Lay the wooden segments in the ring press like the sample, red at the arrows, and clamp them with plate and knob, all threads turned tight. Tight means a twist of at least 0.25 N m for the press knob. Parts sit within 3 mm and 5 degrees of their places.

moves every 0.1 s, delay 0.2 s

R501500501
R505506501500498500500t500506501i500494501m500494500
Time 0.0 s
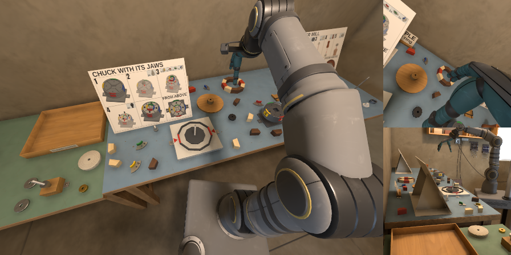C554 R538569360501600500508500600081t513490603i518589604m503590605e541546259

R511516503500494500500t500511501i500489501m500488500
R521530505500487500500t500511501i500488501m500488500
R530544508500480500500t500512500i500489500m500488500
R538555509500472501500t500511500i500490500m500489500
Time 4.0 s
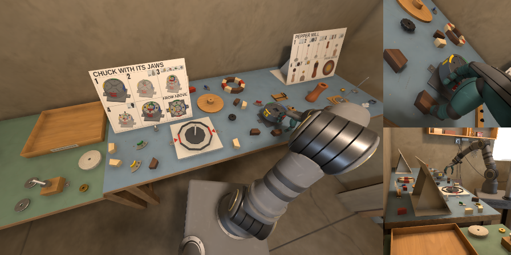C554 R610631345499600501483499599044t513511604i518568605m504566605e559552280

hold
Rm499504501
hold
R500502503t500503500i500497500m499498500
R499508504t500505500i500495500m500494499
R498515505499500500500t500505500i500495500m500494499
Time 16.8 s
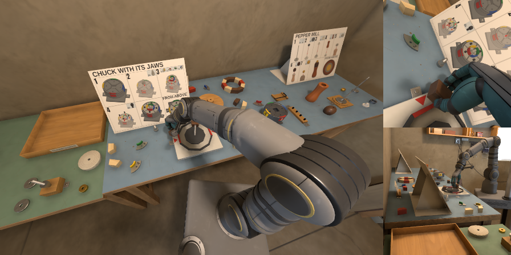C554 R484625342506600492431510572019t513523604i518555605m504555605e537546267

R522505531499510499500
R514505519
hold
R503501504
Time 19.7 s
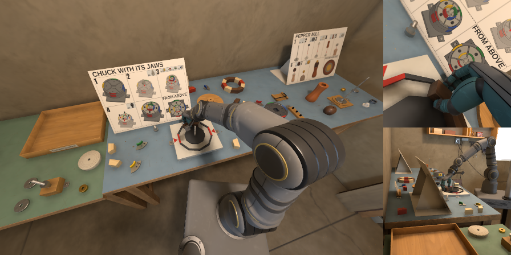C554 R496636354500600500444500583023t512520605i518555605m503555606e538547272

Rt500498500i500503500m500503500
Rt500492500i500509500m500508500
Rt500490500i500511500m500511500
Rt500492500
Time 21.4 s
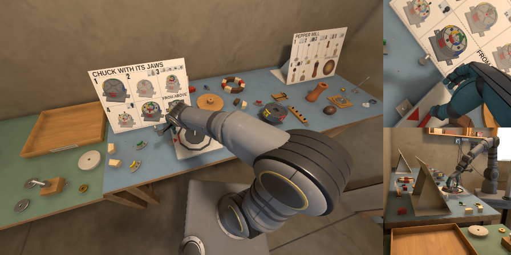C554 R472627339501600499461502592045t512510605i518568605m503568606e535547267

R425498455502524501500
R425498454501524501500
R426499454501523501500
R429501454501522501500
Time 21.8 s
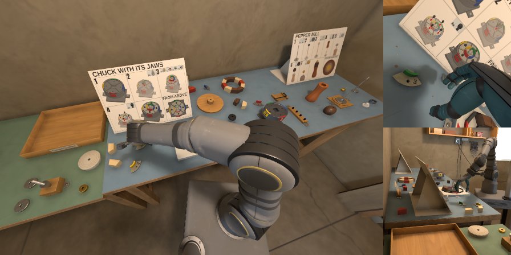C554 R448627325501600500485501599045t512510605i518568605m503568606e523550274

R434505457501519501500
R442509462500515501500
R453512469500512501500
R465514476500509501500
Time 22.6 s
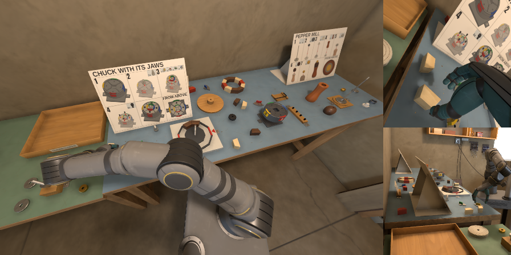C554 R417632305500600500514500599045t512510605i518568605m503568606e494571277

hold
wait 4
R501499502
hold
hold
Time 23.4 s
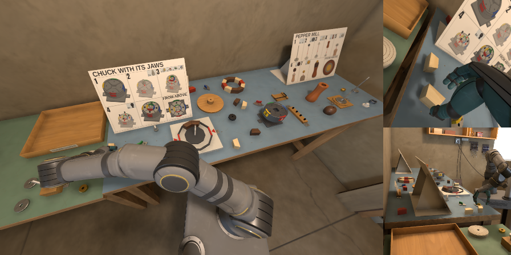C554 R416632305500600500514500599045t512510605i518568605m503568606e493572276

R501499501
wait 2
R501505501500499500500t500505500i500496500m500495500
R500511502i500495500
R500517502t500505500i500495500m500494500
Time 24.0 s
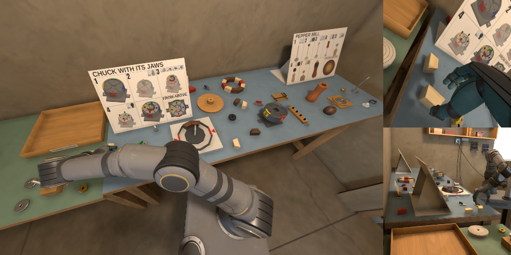C554 R416632305500600500514500599045t512510605i518568605m503568606e493572276

R500518502500499501500t500505500i500495500m500494500
R501517501t500505500i500494500m500494500
R502514501t500505500i500494500m500494500
Rt500505500i500494500m500494500
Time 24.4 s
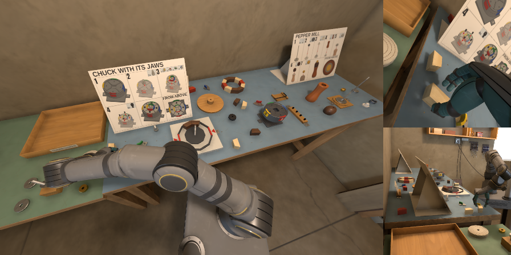C554 R416637305500600500513500599032t512516605i518562606m503561606e492573277

R501504500t500506500i500494500m500494500
Rt500506500i500494500m500494500
R501499500t501506499i500496499m500498499
R503489502500499500500t502516495i499491497m500495497
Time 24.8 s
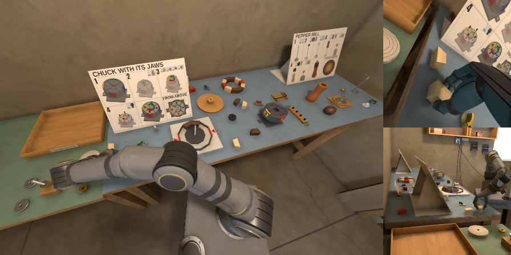C554 R416640306500600500513500599022t512521605i518555606m503555606e492573277

R508477505500497500500t503526490i499485494m500492496
R520464513499490500500t503528489i499483494m500490496
R535459521498482500500t502528489i499482493m501489496
R551464531497474500500i499481493
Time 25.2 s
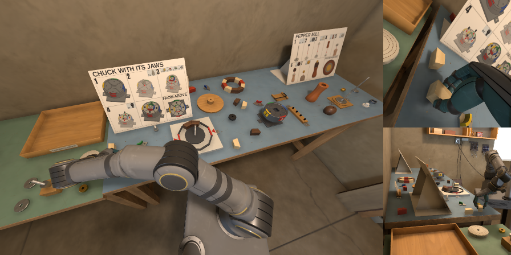C554 R417636306500600500511500599019t513523605i518554605m503554605e495569277

R562474536497468499500
R567485539497464499500
R567493539497461499500
R566497538496461498500
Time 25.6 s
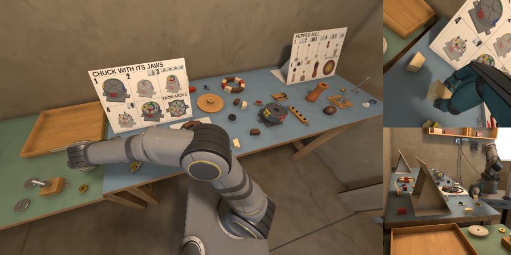C554 R432626315500600497483503599019t513523605i516554605m504554606e516554278

R565499538497461498500
R563499538497461498500
R563498540498462498500
R563498541499463499500
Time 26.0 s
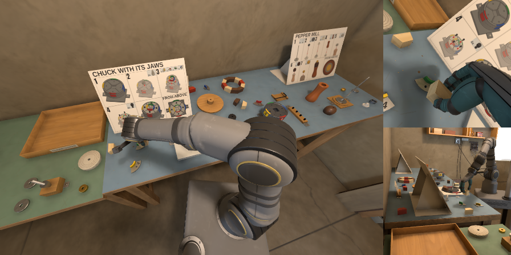C554 R452625326504600493445508583019t513523605i516554605m504554606e532548272

R563498540499464499500e520501511
R559499536499468499500
R553500532500473499500
R542502526500480500500
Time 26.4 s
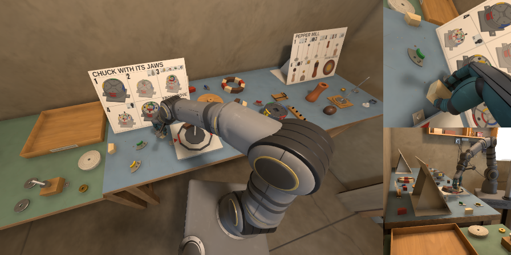C554 R472625338509599494418511556019t513523605i516554605m504554606e538547273

R533504519500486500500
R521504512500491500500
hold
R505501503500498499500
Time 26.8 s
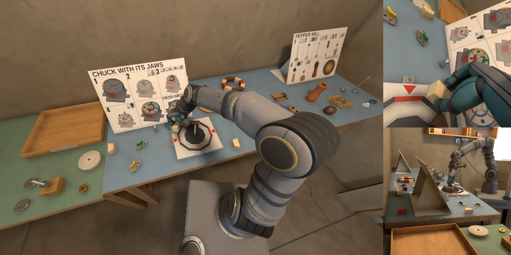C554 R485626346511599496408512537019t513523605i516554605m504554606e542549278

hold
hold
hold
R502506500499499500500
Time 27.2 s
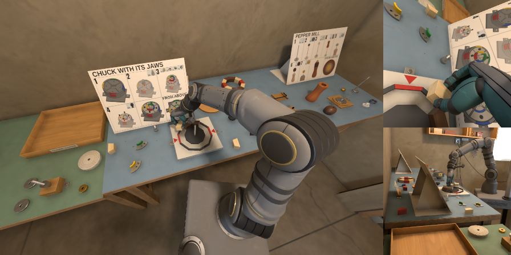C554 R487627347511599496407512534019t513523605i516554605m504554606e542549279

R503513500498497501500
R506517499
R509518498
R508514498
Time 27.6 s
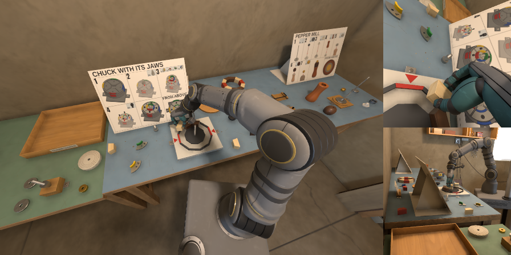C554 R487629347511599495406512532019t513523605i516554605m504554606e543550281

R505511498
R501507500t501527489
R499504501500500501500
R500503501502500504500
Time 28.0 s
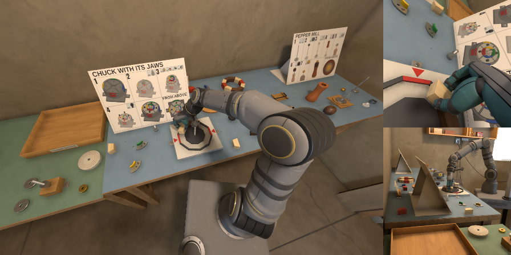C554 R489633346511599495406512531019t513523605i516554605m504554606e544550282

R502503500503500508500
R504504499504500510500
R504504499503500509500
R503503499502500506500
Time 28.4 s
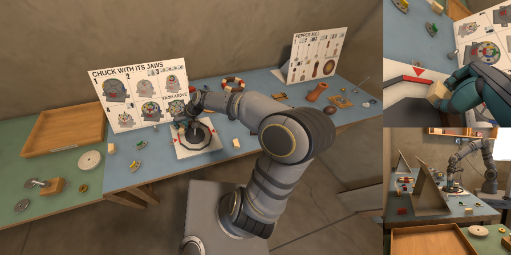C554 R489635346506600496405507532019t512522605i516554605m504554606e545550282

hold
hold
R501500500500500501500
hold
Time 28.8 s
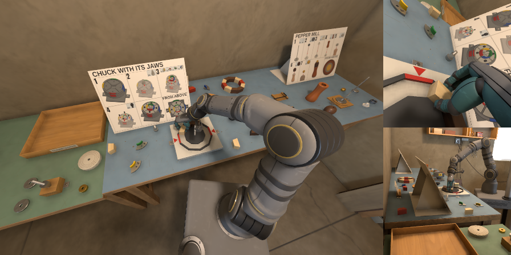C554 R489636346500600499405500532019t511522604i516554605m504554606e547550281

hold
hold
hold
hold
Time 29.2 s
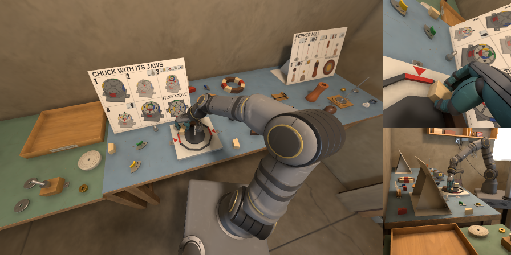C554 R489636346499600499405500532019t511522604i516554605m504554606e547550281

R501500500
hold
R501501500
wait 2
Rt502521493i501486495m500492497
Rt501507498i500495499m500497499
Rt500499500i499500500m500501500
Rt500499500i499501500m500501500
Rt500499500i499502500m500502500
R501500500t500498500i500502500m500502500
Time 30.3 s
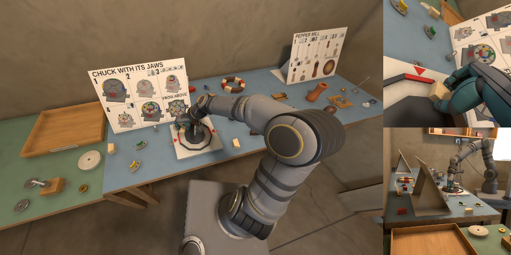C554 R489636346499600499405500532023t511520605i516555606m504556606e547550281

Rt500495500i500506500m500506500
Rt501491500i501510500m500510500
Rt501492500i501511500m500510500
hold
hold
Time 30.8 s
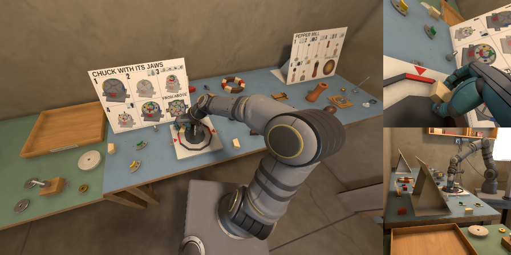C554 R489636346499600499405500532040t512513605i517565606m504565606e547550281

Ri501501500
R500498500
R498489499
R493478498501499500500
R477474493502495499500
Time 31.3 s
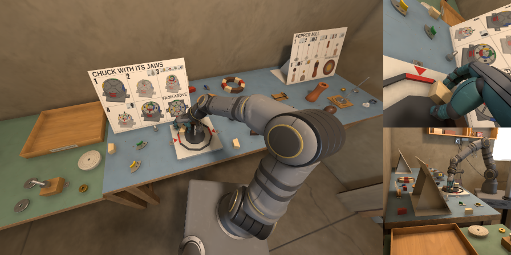C554 R489636346499600499405500532045t512510605i518568606m504568606e547550281

R459476488503492499500
R441483483504487499500
R430490480506485499500
R424495477507482499500
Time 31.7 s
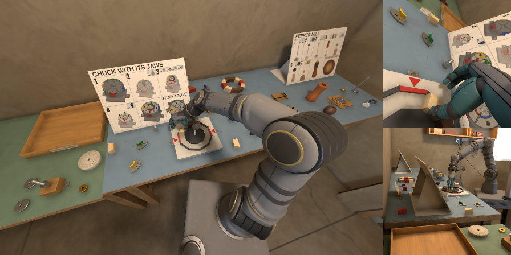C554 R482629344500600501404500527045t512510605i518568606m504568606e543549279

R421498476508480500500
R420499475508479500500
R420500476508479501500
R420500476508479501500
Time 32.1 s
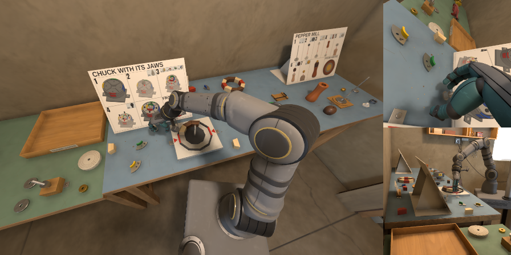C554 R458627337501600508400500508045t512510605i518568606m504568606e537552287

R421501476508479501500
R424502476508481502500
R429504478507483502500
R438508481506486502500
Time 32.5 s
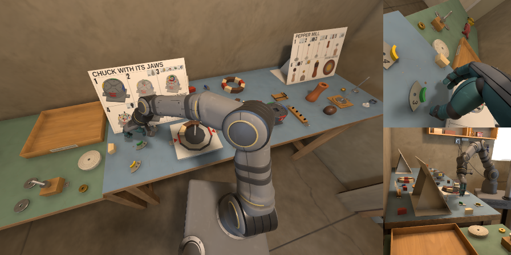C554 R433627330498599516401501485045t512510605i518568606m504568606e524560295

R448511484505489502500
R460513488503492502500
R471513492502494502500
R483509495
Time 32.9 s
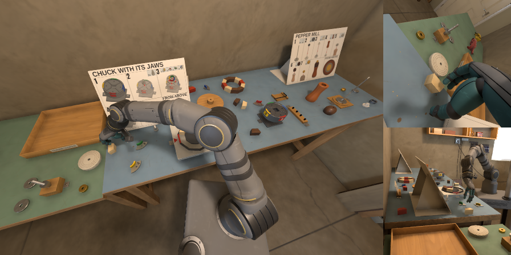C554 R414629324494597521405501470045t512510605i518568606m504568606e511568297

R492505498
hold
hold
hold
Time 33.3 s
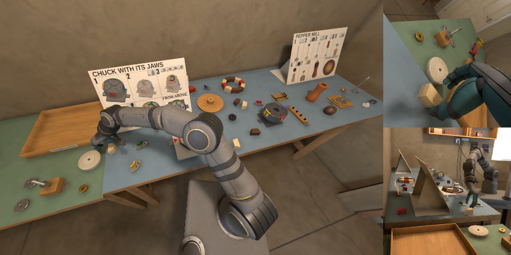C554 R408632323492597522406500466045t512510605i518568606m504568606e508572298

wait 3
R501498501
hold
hold
R501499500
hold
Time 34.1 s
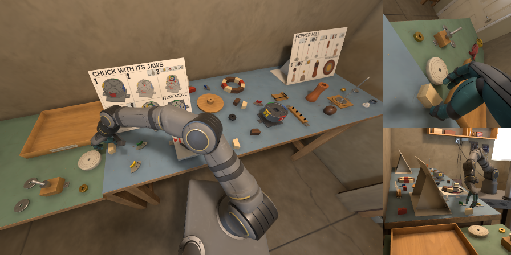C554 R407632323492597522406500466045t512510605i518568606m504568606e508572298

hold
R501505501t500505500i500495500m500494500
R500512502500501500500
R500517503t500505500i500494500m500494500
R500519502t500504500i500493500m500494500
R500517501t500504500i500493500m500494500
R501513500t500504500i500493500m500493500
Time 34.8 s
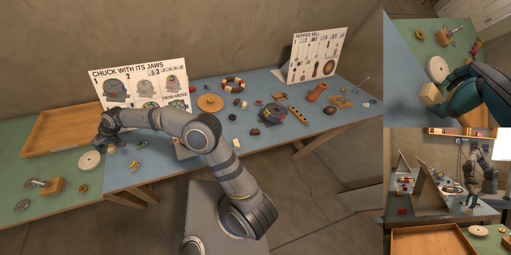C554 R407636323492597522406500467035t512515605i518563606m504562606e507573299

R501508500t500505500i500493499m500493499
Rt500505500i500493499m500493499
Rt500501500i500494500m500496500
R502499501t501510498i499494499m500497499
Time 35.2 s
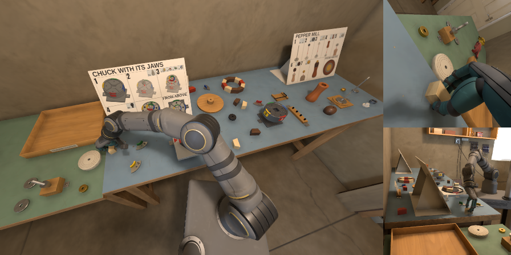C554 R407640323492597522406500467023t513519605i518554606m504554606e507574299

R504489502500501500500t502521494i499489496m500495497
R509477503500504500500t503530490i499484493m500492496
R522462507500512499500t503528490
R535454510501522499500t503528490i499482493m500490496
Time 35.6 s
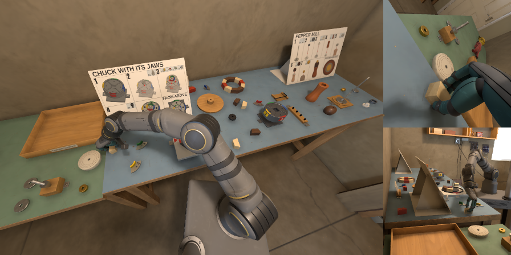C554 R408639324492597523405500468020t513520605i518553606m504553605e507573299

R547455514501531498500
R555461517500537498500
R559470518500540498500
R560478519499541498500
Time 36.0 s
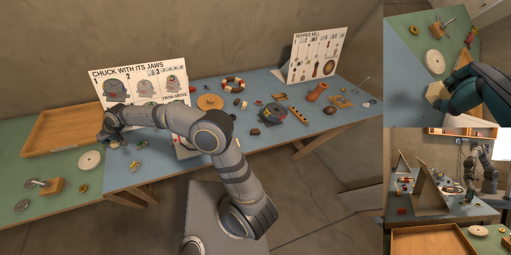C554 R418626327499597524401501490019t513521605i518553606m503553605e516560289

R559485519499541498500
R558491519499541498500
R556495519499541498500
R555498518499541498500
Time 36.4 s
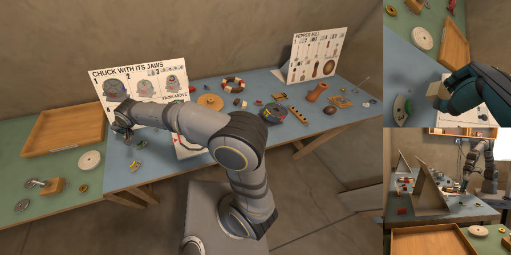C554 R436619332511597521405503532019t513521605i517553606m503553605e523551277

R555499518499542498500
R554499518499542498500
R554499518499542498500
R554499519499541498500
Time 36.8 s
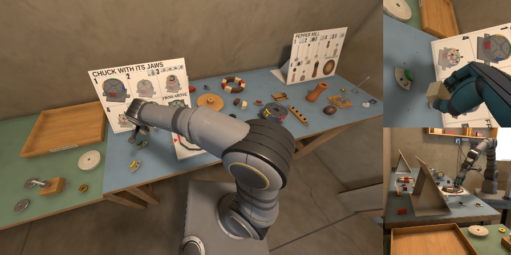C554 R453619337520597513428505569019t513521605i517553606m503553605e527549271

R555499519499541498500
R555499519499541498500
R556500519499541498500
R557500519498541499500
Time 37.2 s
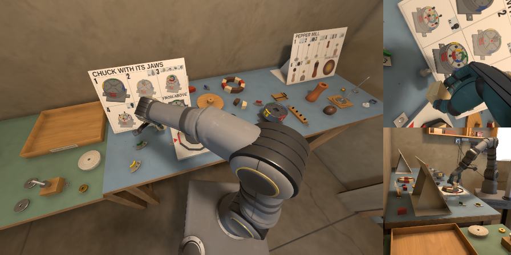C554 R470619342524597501465507593019t513521605i517553606m503553605e529548270

R560500520498541499500
R562500520498541500500
R563503520498540500500
R563507519498538500500
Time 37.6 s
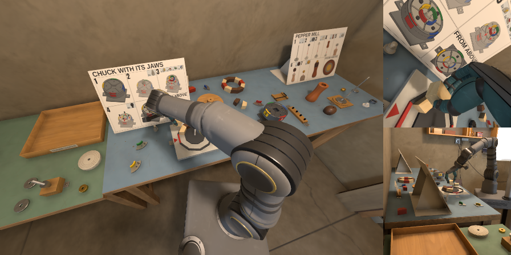C554 R488619348523597489508510599019t513521605i517553606m503553605e529548272

R559513518498533500500
R553517516499528500500
R542518513499522500500
R531516510500516500500t502528489
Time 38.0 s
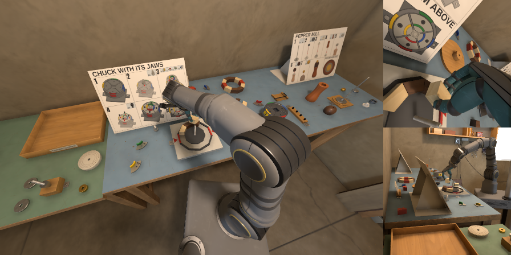C554 R506621353516596479546512588019t513521605i517553606m503553605e529549276

R520511506500510500500
hold
hold
hold
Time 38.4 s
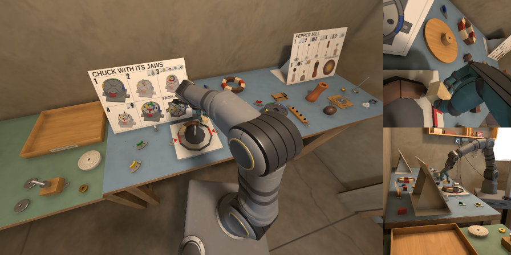C554 R516626356511596476561512579019t512521604i518553606m503553605e529550278

hold
hold
R499507500501498501500
R498513499501496502500
R496518496501496502500
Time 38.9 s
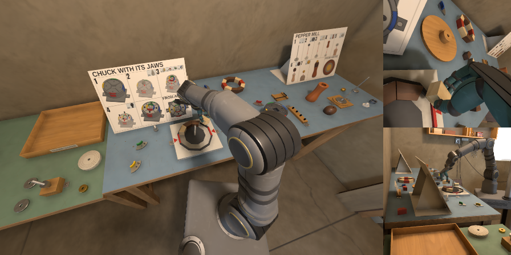C554 R516626356511596476561512578019t512521604i518553606m503553605e529550279

R495518494
R495515494
R497511496
R500507500
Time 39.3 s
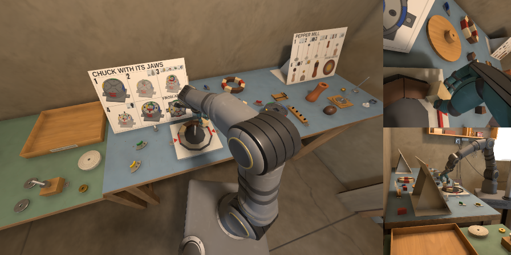C554 R515632355511597477558512580019t512521604i518553606m503553606e529550279

R502504502501500500500
R502503501504500498500
R500503499507500496500
R499503498508500494500
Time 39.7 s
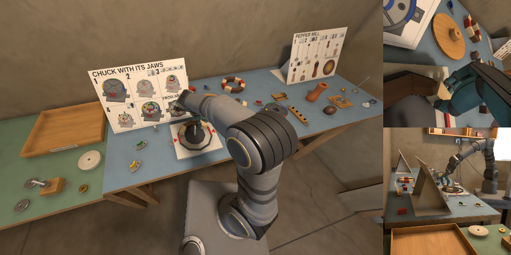C554 R514634354511597478558512580019t512521604i517553606m503553605e528550279

R498504497508500494500
hold
hold
hold
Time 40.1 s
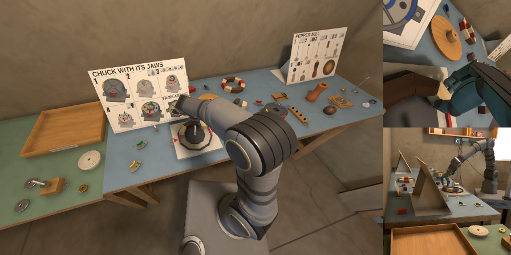C554 R514635354516598486559502581019t512521604i517553606m503553605e527550278

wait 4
R501501500
hold
hold
Rt501514496i500490497m500495498
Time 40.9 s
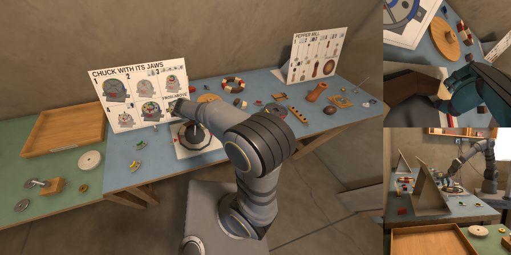C554 R514635354517598487559500581019t512521604i517553606m503553605e527550278

R501501500t499500500i500499500m500499500
Rt500499500i500501500m500501500
Rt500499500i500502500m500502500
Rt500499500i500502500m500502500
Rt500498500i500503500m500503500
